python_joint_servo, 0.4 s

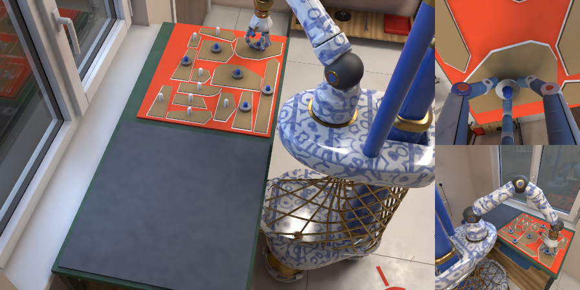R joints 40 53 -24 90 29 43 -32, 354 -429 35, 2 0 -100, 72 -70 1, 37, tips 0 -26 146, 23 13 146, -23 13 146. Torso joints 520. Base. Camera 233 1060 1233, 12 -61 -78, -98 -20 0
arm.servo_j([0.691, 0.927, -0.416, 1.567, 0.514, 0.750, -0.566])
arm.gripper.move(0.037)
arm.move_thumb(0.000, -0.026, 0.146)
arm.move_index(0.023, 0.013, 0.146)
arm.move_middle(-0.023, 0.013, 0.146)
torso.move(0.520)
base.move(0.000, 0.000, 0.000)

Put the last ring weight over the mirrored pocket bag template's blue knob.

arm.servo_j([0.693, 0.932, -0.414, 1.566, 0.516, 0.746, -0.567])
arm.gripper.move(0.022)
arm.move_thumb(0.000, -0.012, 0.140)
arm.move_index(0.004, 0.003, 0.137)
arm.move_middle(-0.004, 0.002, 0.136)
